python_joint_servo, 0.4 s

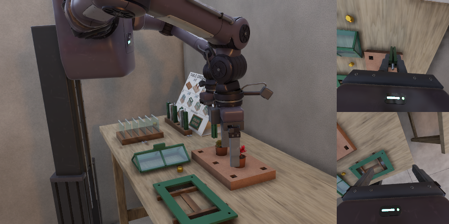R joints 106 64 -123 115 -70 -2 136, 408 -296 1081, 0 0 -100, 4 -100 0, 110. L joints 81 60 -111 102 -63 -10 64, 423 299 985, 0 1 -100, 92 40 0, 20. Torso joints 930. Base. Camera 308 -1023 1391, -6 96 -27, 100 4 -7
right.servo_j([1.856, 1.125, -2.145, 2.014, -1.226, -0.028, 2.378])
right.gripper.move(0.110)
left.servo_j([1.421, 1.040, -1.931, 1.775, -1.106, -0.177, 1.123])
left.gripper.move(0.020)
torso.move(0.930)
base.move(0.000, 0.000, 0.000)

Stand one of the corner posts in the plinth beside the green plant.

right.servo_j([1.856, 1.127, -2.146, 2.019, -1.226, -0.030, 2.379])
left.servo_j([1.391, 0.819, -1.903, 1.598, -1.108, -0.144, 1.182])
left.gripper.move(0.000)
torso.move(0.932)
